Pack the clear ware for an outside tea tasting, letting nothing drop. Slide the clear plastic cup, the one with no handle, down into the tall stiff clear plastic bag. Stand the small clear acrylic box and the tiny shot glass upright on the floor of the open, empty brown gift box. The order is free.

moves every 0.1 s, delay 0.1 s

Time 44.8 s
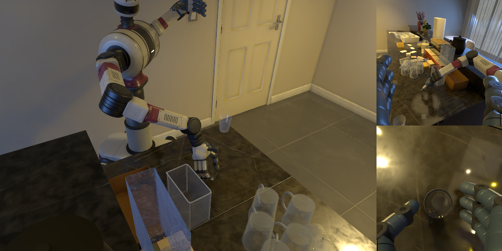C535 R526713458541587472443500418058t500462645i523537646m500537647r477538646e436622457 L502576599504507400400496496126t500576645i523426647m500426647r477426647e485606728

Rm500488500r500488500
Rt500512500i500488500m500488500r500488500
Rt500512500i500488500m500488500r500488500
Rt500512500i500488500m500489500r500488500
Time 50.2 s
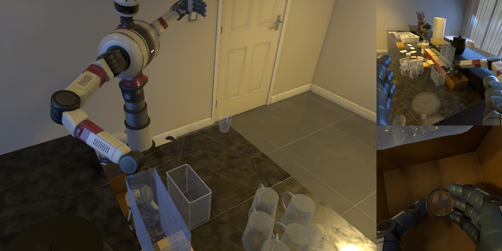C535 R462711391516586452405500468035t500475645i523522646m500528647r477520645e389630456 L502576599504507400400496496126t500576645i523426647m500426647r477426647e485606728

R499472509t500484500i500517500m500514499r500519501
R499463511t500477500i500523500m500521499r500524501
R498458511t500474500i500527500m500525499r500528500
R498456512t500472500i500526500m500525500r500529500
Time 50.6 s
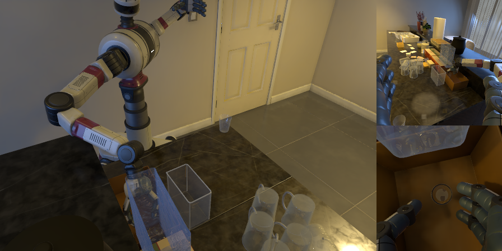C535 R461698395516586452405500468069t500458645i523541647m500545647r477540647e382633459 L502576599504507400400496496126t500576645i523426647m500426647r477426647e485606728

R501454513t500470500i500528500m500521501r500528500
R504453514t500480501
R511450515t500490500m500507500
R518450519t500494498i500503500m500505499r500503500
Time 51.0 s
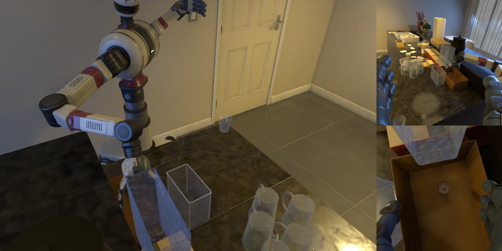C535 R462678400516586452405500468124t500428646i523573647m500569647r477572647e380634459 L502576599504507400400496496126t500576645i523426647m500426647r477426647e485606728

R523459531498498499500t500497499
R524473544495496498500t500497499r500501500
R522489553493494497500
R520501558492493496500
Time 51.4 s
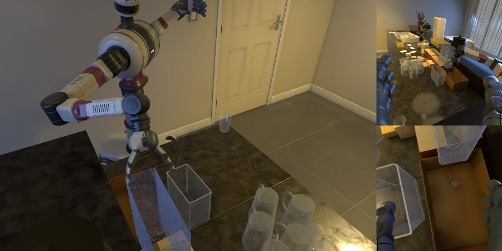C535 R471663415520583448407500464126t500425645i523574647m500573647r477574647e383632458 L502576599504507400400496496126t500576645i523426647m500426647r477426647e485606728

R519508560491492496500
R520509558491492496500
R525512544492492496500
R529516524493492496500
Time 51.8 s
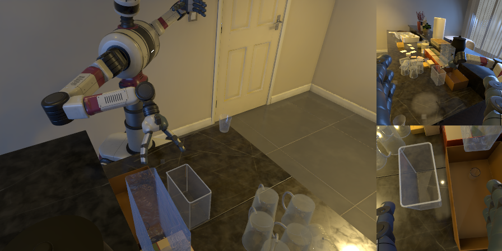C535 R480665439531574440411500454126t500424645i523574647m500573647r477574647e386630457 L502576599504507400400496496126t500576645i523426647m500426647r477426647e485606728

R526516496495494497500
R519512475
R512508472
R507505480
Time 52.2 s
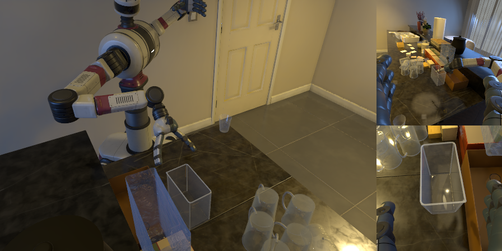C535 R490671435536569438414499449126t500424645i523574647m500573647r477574647e391627455 L502576599504507400400496495126t500576645i523426647m500426647r477426647e485606728

R503502489
hold
hold
hold
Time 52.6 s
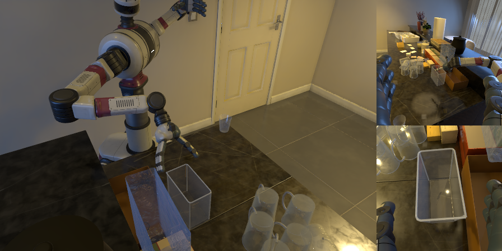C535 R491672431537569438414500449126t500424645i523574647m500573647r477574647e391627455 L502576599504507400400496496126t500576645i523426647m500426647r477426647e485606728

R503506496t500504500i500496500m500496500r500496500
R506512491t500505500i500495500m500495500r500495500
R509519486m500495500r500495500
R510524484t500504500i500496500m500496500r500496500
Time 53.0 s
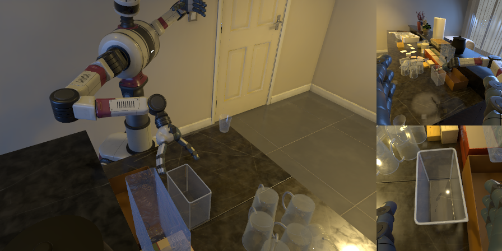C535 R493677428537569438414500449122t500429645i523569647m500568647r477569647e394626455 L502576599504507400400496496126t500576645i523426647m500426647r477426647e485606728

R509525485i500499500m500501500r500499500
R507525488t500505502i500497501m500497501r500497501
R505520492t500501500i500499500m500499500r500499500
R503515495t500504501i500498500m500497500r500498500
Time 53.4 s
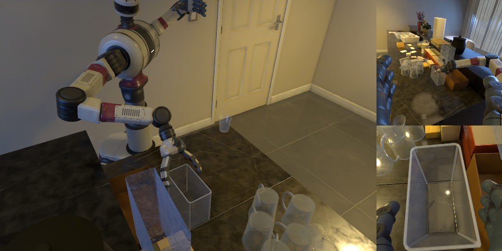C535 R496686423537570438414500449117t500432646i523567647m500567647r477566647e399624454 L502576599504507400400496495126t500576645i523426647m500426647r477426647e485606728

R501508498t500511502i500495501m500494501r500494501
Rt500501500i500501500m500499500r500499500
Rt500501500i500501500r500499501
Rt500494498i500502499m500503499r500502500
